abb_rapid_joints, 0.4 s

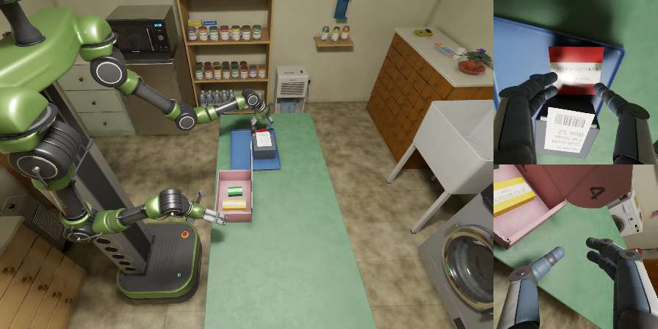R joints -4 -19 132 17 -92 30, 474 -171 977, 82 -2 -57, 49 -51 71, 32, tips 0 -25 145, 12 24 147, -12 24 146. L joints 22 31 68 7 -60 164, 678 456 917, -1 5 -100, 99 14 0, 54, tips 0 36 146, 12 -35 146, -12 -35 147. Torso joints 684. Base. Camera 577 -684 1870, 1 67 -74, 100 -2 -1
T_ROB_R: MoveAbsJ [-4.2,-19.0,131.7,16.7,-91.9,29.9], vmax, fine, tool0;
T_ROB_R: g_MoveTo 32.1;
T_ROB_R: Set_thumb [0.0,-25.4,145.2];
T_ROB_R: Set_index [11.5,23.6,146.5];
T_ROB_R: Set_middle [-11.5,24.0,146.4];
T_ROB_L: MoveAbsJ [21.9,30.9,68.3,7.4,-59.9,163.6], vmax, fine, tool0;
T_ROB_L: g_MoveTo 54.0;
T_ROB_L: Set_thumb [0.0,36.2,145.8];
T_ROB_L: Set_index [11.5,-34.8,146.4];
T_ROB_L: Set_middle [-11.5,-35.1,146.7];
Set_torso [684.0];
Set_base [0.0,0.0,0.0];

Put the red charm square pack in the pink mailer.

T_ROB_R: g_MoveTo 31.8;
T_ROB_R: Set_thumb [0.0,-25.2,145.0];
T_ROB_R: Set_index [11.5,23.0,146.7];
T_ROB_R: Set_middle [-11.5,24.1,146.4];
T_ROB_L: MoveAbsJ [21.9,30.6,65.6,7.6,-56.6,163.1], vmax, fine, tool0;
T_ROB_L: Set_thumb [0.0,36.1,145.9];
T_ROB_L: Set_index [11.5,-35.1,146.5];
T_ROB_L: Set_middle [-11.5,-34.9,146.9];
Set_base [-0.1,-0.1,0.0];
